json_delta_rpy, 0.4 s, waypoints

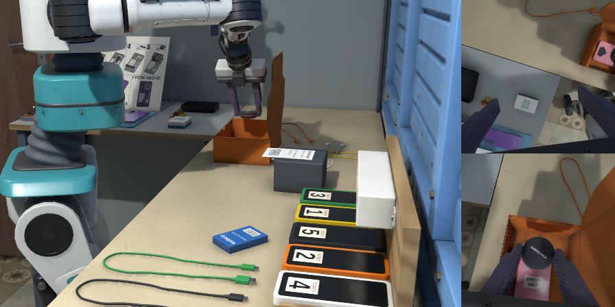R 491 167 112, 26 43 -87, 89 -46 5, 52. L 466 427 308, 0 0 -100, 0 -100 0, 128. Base. Camera 69 -1336 441, 23 93 -28, 97 -24 0

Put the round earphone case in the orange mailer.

{"right": {"position": {"x": 4.1, "y": 2.8, "z": -9.2}, "rotation": {"roll": 0.2, "pitch": -0.4, "yaw": 0.1}, "grip": 0.33}, "left": {"position": {"x": 0.1, "y": -0.5, "z": 0.2}}}
